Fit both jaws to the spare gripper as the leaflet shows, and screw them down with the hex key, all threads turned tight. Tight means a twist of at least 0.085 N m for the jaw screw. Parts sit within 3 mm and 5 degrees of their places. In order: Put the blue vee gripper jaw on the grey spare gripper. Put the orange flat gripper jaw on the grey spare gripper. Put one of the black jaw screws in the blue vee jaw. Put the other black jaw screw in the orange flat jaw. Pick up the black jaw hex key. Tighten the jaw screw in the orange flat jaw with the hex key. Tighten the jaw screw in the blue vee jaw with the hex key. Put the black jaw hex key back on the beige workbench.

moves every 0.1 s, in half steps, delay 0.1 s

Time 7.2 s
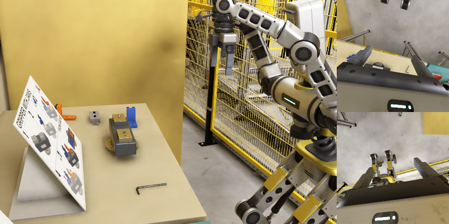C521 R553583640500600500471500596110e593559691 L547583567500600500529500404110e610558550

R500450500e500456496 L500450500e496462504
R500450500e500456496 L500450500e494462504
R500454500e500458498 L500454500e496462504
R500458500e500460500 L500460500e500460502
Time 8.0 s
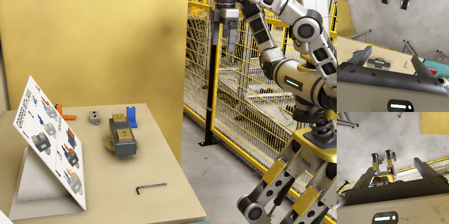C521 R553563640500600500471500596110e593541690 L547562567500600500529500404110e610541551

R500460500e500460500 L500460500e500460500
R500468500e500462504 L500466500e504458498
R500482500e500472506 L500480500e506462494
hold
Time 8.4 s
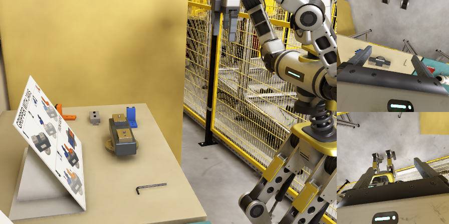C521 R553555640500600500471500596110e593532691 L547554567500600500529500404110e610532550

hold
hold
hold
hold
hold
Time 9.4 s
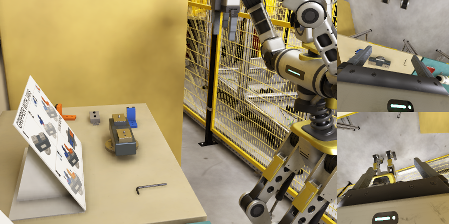C521 R553555642499600499477500597110e594531693 L547554567500600500529500404110e611529550

R497500548496528504500e530508530
R499504556494534504500e530514536
R500508562492538504500e532520542
R502512566492542502500e533526544
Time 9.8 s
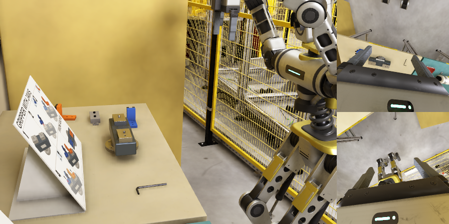C521 R552555652496600496498504600110e600533700 L547554567500600500529500404110e611529550

R504518570490544499500e533532546
R506526570486546499500e533540548
R506534568484548497500e533546550
R506542564484548493500e527552548
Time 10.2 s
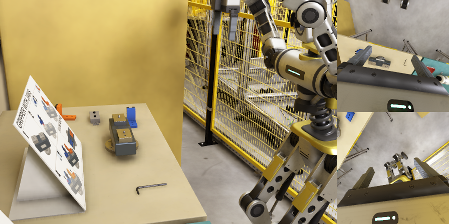C521 R553559668493599489531513594110e607541711 L547554567500600500529500404110e611529550

R507548557483546491500e523558547
R505556546481544489500e517564545
R504564536481542487500e510570541
R501568522481538485500e502574534
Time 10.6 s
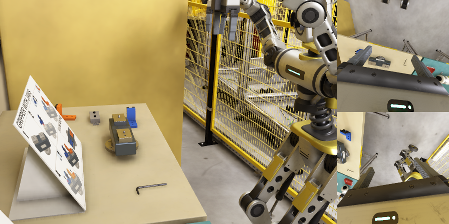C521 R554570680493597477563522574110e612554721 L547554567500600500529500404110e611529550

R498570506483534483500e492572528
R496570492485530479500e481574523
R495568476485526479500e471572516
R494564462489522479500e465568510
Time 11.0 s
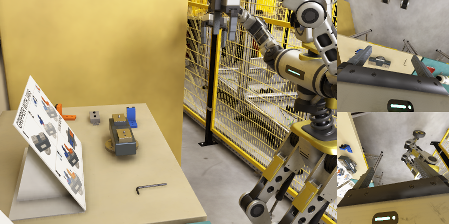C521 R554585682499594465583521552110e611571728 L547554567500600500529500404110e611529550

R493558449493518480500e452560501
R496552440495514482500e446554497
R498546432499510484500e443546489
R500538426503508486500e437536482
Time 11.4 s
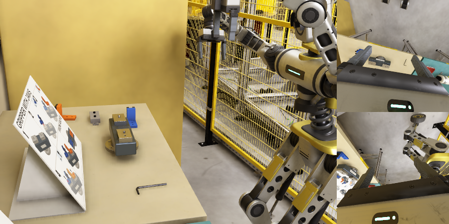C521 R553599671507591459592510538110e601584729 L547554567500600500529500404110e611529550

R504532426507506486500e435524476 Le500500500
R508526428511504491500e435514474
R512520427514504493500e436502468 Le500500500
R514518433516504495500e442492468 Le500502500
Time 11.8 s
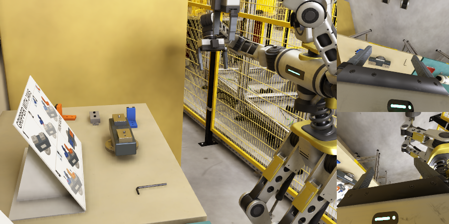C521 R554606656514592463594500534110e587590724 L547554567500600500529500404110e611529550

R515514443516504499500e450486467
R517514451518504503500e458478469
R517512457518504505500e460474468
R516510465518504505500e466472470
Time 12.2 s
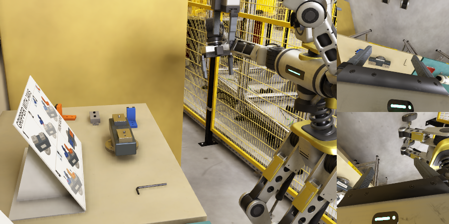C521 R557609642514596475595494530110e576587716 L547554567500600500529500404110e611529550

R514510473518504507500e472470472
R513508479517506509500e476468472
R511508483515506509500e479472475
R509506489514504507500e485472479
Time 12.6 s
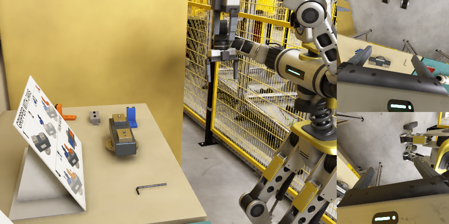C521 R561612636508599489596496526110e569580709 L547554567500600500529500404110e611529550

R506506492512504507500e491474483
R504504494510504507500e491482485
R504502496508504504500
R502502498504502504500e498488494
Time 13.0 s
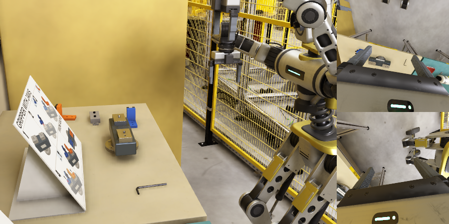C521 R562613634502600498597499522110e566575705 L547554567500600500529500404110e611529550

R502502498502500502500
hold
hold
hold
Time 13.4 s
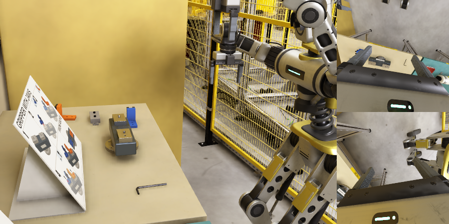C521 R563613633500600500598500521110e565574704 L547554567500600500529500404110e611529550

B503500500
B510500500
B520500500
B531500500
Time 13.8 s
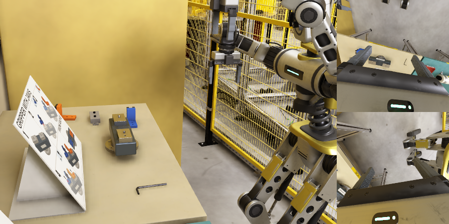C521 R560613633500600500598500522110e564574703 L545554566500600500529500404110e609529549

B541500500
B548500500
B555500500
B560500500
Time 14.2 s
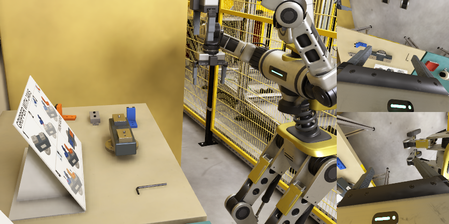C521 R542613627500600500598500522110e548574699 L527554560500600500529500404110e593529544

B564500500
B566500500
B566500501
B565500501
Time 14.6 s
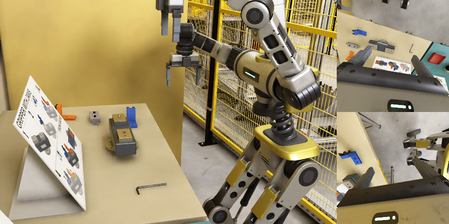C521 R515613619500600500598500522110e521574691 L499554552500600500529500404110e566529536

B563500500
B559500500
B553500500
B546500500
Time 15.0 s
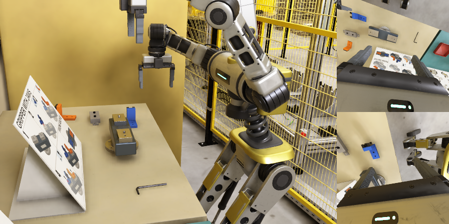C521 R488613611500600500598500522110e494574682 L473554544500600500529500404110e540529528

B538500500
B529500500
B520500500
B509500500
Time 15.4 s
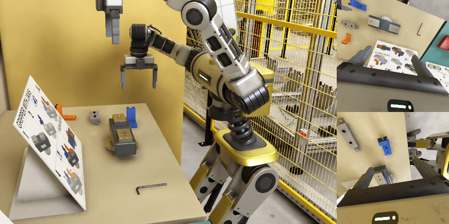C521 R474613606500600500598500522110e478574677 L458554539500600500529500404110e523529523

hold
hold
hold
hold
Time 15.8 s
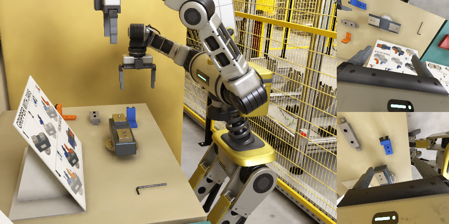C521 R473613606500600500598500522110e476574677 L458554539500600500529500404110e521529523

hold
hold
E501504
E508524
E518555
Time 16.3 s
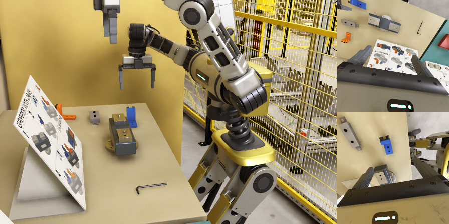C521 R473613606500600500598500522110e476574677 L458554539500600500529500404110e521529523

E528586
E533604
E532600
E525576
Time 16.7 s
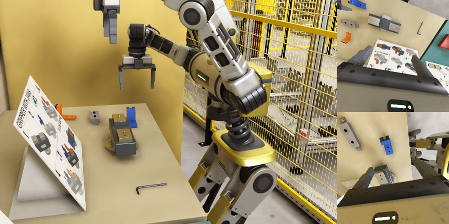C521 R473613606500600500598500522110e475574677 L457554539500600500529500404110e521529523

hold
hold
hold
hold
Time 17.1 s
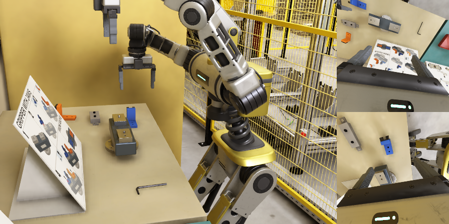C521 R473613606500600500598500522110e475574677 L457554539500600500529500404110e521529522

hold
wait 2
R497510505500500500492 L504516493500484500495
R493522513500500500469 L511534482500466500481e526486461
R486540521 L522558469500444500500e534486430
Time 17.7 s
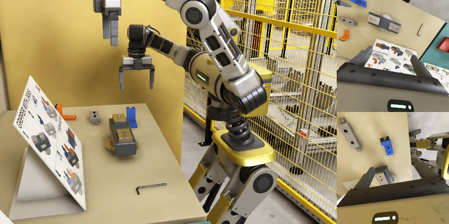C521 R472615607500600500598500522089e476574677 L458557538500600500537500407092e522528522

R480554528500500500484 L527578459500424500484e537492412
R478564531 L533594453500408500500e533502403
R477568535 L536604447500396500484e528516398
R482554530 L539610444500392500500e522532396
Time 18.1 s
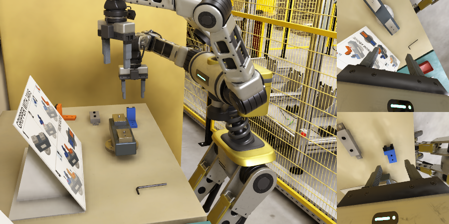C521 R468627613500600500598500522063e480580683 L464575529500600500583500445061e530527504

R489534520 L540612442500390500485e517544399
R494518509 L540612442500390498500e514554404
L539612444500390498484e513564408
L539612444500388500500e514576411
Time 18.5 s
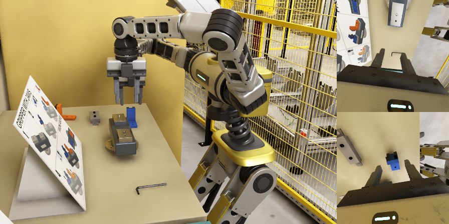C521 R466634617500600500598500522063e483585687 L473599516500600500597500524030e534536482

L539610444500388500493e519580418
L539610444500388500500e523586425
R500500502 L539612444500390500500e527592433
L537608443500392500500e531590444
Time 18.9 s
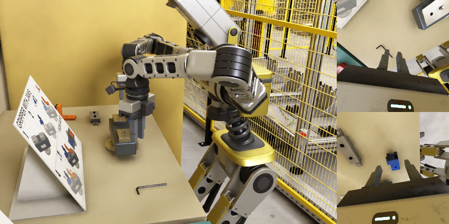C521 R466634617500600500598500522063e483585687 L482624504500600500546500589021e538554464

R500500500 L536602447499398498500e535586453
L529580460498418500500e531568469
L520554472500446500500e523540483
L510526486500472500500
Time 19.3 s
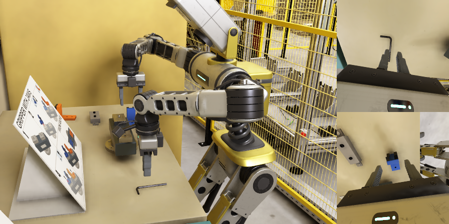C521 R466634617500600500598500522063e483585687 L489644494500600500480500598021e546572453

hold
L500502500
L500500500500500500500
hold
hold
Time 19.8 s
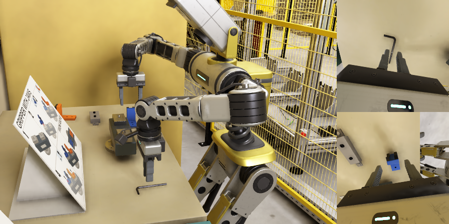C521 R466634617500600500598500522063e483585687 L490646493500600500473500596021e547574453

hold
hold
R500516500500500500496
R500536500500500500489
R500554500
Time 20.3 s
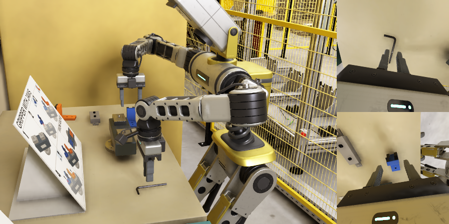C521 R466636617500600500598500522052e483585687 L490646493500600500473500596021e547574452

R500564500
R500554500
R500534500
R500516498
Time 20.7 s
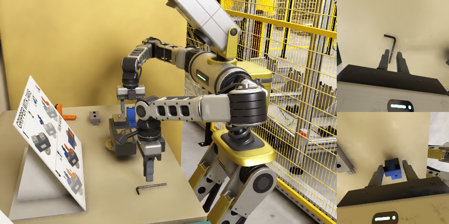C521 R466648617500600500598500522052e483589687 L490646493500600500473500596021e547574453

R500506500500500500497
R500500500500500500497
R500500500500500500460
R500500500500500502460
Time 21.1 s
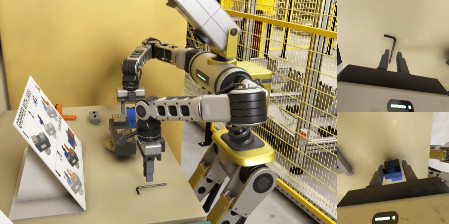C521 R466650617500600500598500522036e483590687 L490646493500600500473500596021e547574453

R500500500500500502490
R500500500500500500490
R500500500500500500490
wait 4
R500484500
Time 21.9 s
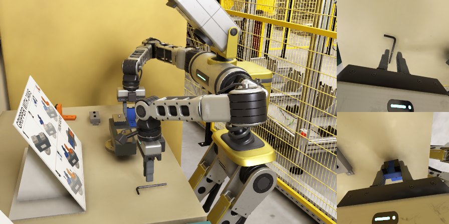C521 R466650617500600500598500522035e483590687 L490646493500600500473500596021e547574453

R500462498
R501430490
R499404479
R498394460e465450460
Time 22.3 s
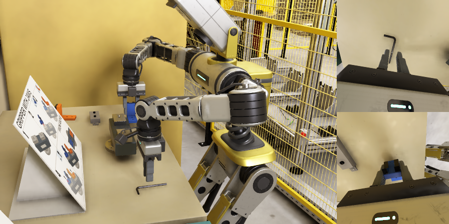C521 R466641616499600500598501522035e483587686 L490646493500600500473500596021e547574453

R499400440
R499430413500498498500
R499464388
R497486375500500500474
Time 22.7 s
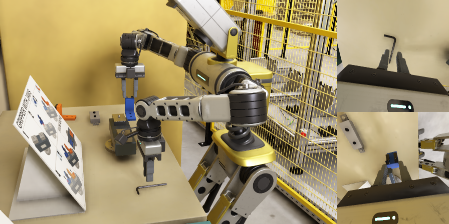C521 R466621603500600500597500522025e473577674 L490646493500600500473500596021e547574453

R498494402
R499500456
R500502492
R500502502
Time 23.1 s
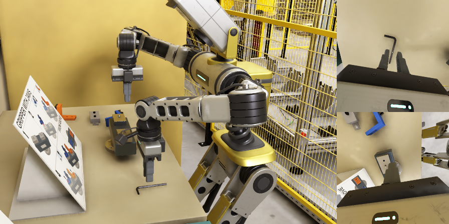C521 R465619584500600501597500522000e463573655 L490646493500600500473500596021e547574453

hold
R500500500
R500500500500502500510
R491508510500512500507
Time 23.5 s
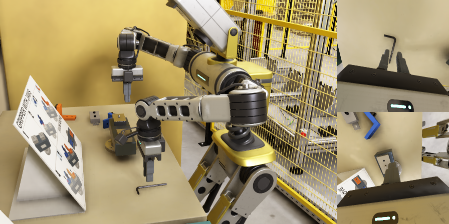C521 R465619584500600500597500522000e463573655 L490646493500600500473500596021e547574453

R478520521500528500508
R453532546500556500500
R429544569500584500511
R421552575500598500500
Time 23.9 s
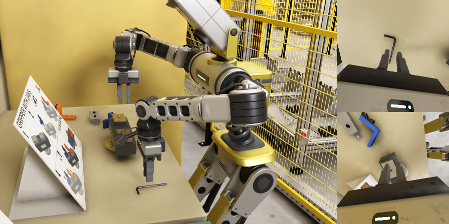C521 R460623589500600500600500499017e465575661 L490646493500600500473500596021e547574453

R429556569500600500500
R453554546500580500500e515520529
R481548520501552502500e506508510
R495528505501526502500e500504500
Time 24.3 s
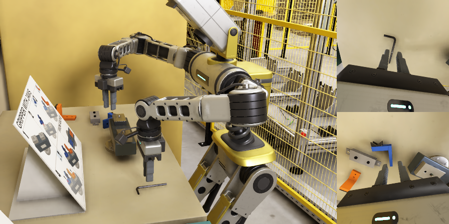C521 R445635603501600500576499435028e469582671 L490646493500600500473500596021e547574453

hold
R500500500500502500500
hold
hold
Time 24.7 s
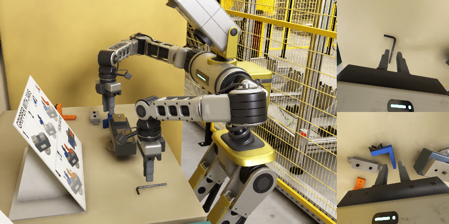C521 R445638604500600500567500426028e469582671 L490646493500600500473500596021e547574452

hold
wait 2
R500516498500498500497
R500532498500498500495
R502548500
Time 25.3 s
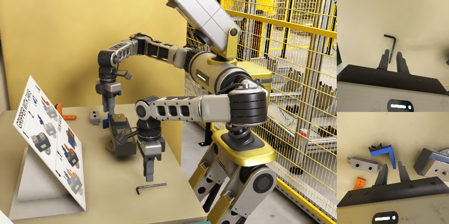C521 R445640603500600500568500426025e469583671 L490646493500600500473500596021e547574453

R502554500
R502546500
R500532500
R500516500
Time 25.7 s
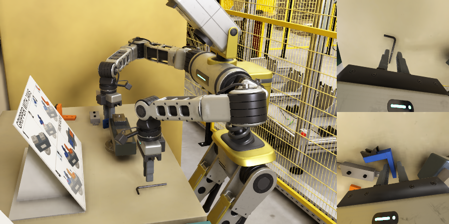C521 R445650603500600500568500427023e469587671 L490646493500600500473500596021e547574453

hold
hold
R500500500500500500477
hold
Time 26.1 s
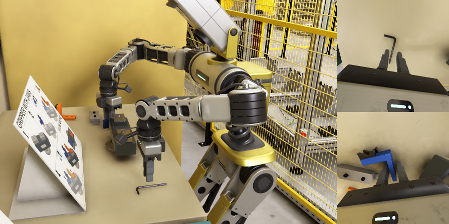C521 R445652603500600500568500427023e469588671 L490646493500600500473500596021e547574453

hold
hold
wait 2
R500482500 L496488509504500501500
R500462500500496502500 L490470522510500502507
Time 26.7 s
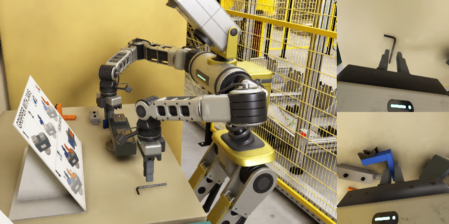C521 R445652603500600500568500427010e469588671 L490646493500600501473499596021e547574453

R504434491504470507500 L483444541517500504500
R509414482511442513500 L479422557523500506506
R512406470514418520500e491452477 L476404564529500509500
R516408463512404526500e495450478 L472396569532498510506
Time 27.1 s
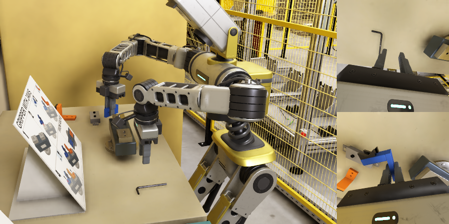C521 R446637601492600504586509451010e468583669 L486632503496599515473484595034e547571453

R521412452507400529500e500456485 L472394571533498508500
R525420442501400529500 L472394571533500508506
R532430430495398530500 L472394571533500508500
R541438422489398528500 L472394571533500508506e481470518
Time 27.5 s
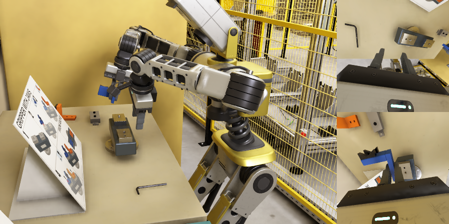C521 R452618589470595492592531523010e468573666 L479609518489592538474460588046e545566455

R546442417483398525500 L472392571532500510500
R549442413480398522500 L473396567531498510504
R554444410475398516500e495512497 L475420560527498507500
R556444411472400512500e490516491 L479448550523500506500
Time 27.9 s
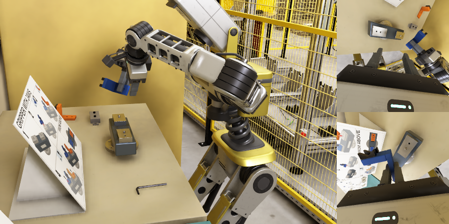C521 R461607573471587461552549570010e468572665 L474588532483581556477441577056e540560459

R555452421472404505500 L484482539519500505500
R549464436473412501500 L489506528514500503500
R531490460478434498500 L492512515
R515512483484458496500
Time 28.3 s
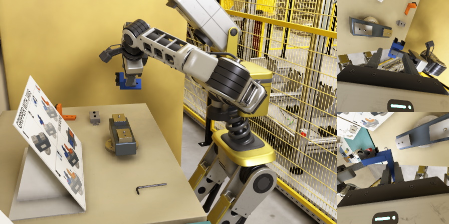C521 R474596555510574434488567573010e464578661 L470582541480571567479430568056e536560461

R505512497492480498500
R500504500496494499500
R500500500
R500500500500500500500
